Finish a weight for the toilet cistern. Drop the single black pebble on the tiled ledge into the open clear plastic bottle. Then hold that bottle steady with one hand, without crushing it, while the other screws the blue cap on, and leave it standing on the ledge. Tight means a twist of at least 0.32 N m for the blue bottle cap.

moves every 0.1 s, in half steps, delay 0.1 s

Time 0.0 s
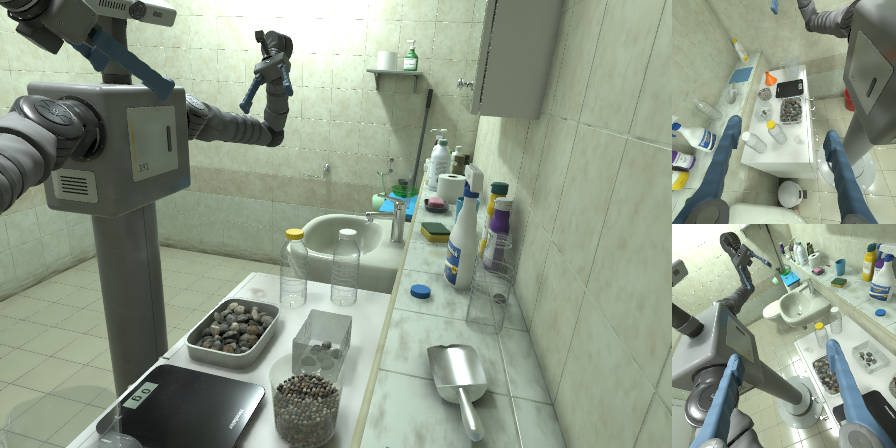C520 R421507421527550582586525457124e379553356 L453519538500557418412539527124e443552636

hold
L511502491498498501500
L529506477497496503500
L556514455492492508500
L585520434489488511500
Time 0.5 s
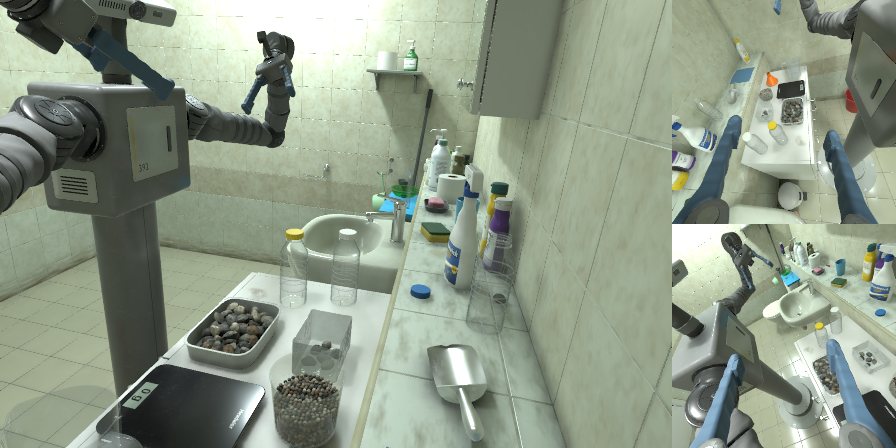C520 R421507421527550582586525457124e379553356 L456519536500556417411539526124e444552635

L608526418484486514500e553540444
L624528406484484514500e561544432
L632530398483482516500
L635532394481482516500
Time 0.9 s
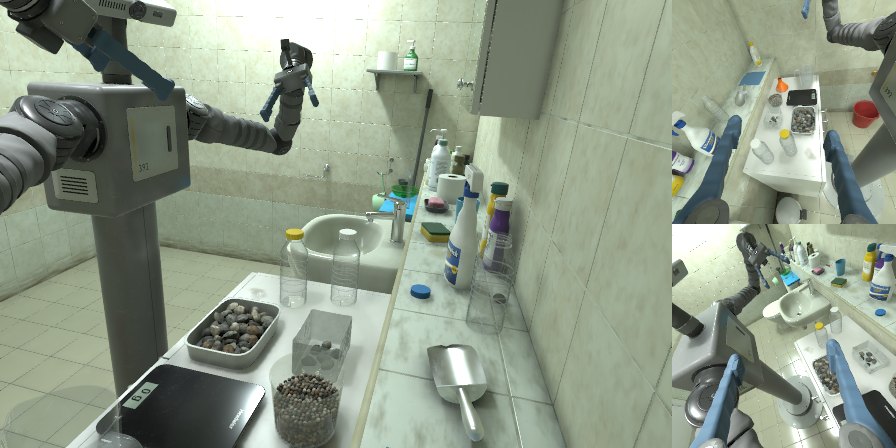C520 R421507421527550582586525457124e379553356 L473523523502549413407533517124e451557628

L635532394481480516500
L635532394481480516500
L635532394481480516500e550544404
L637532395481480517500e545544398
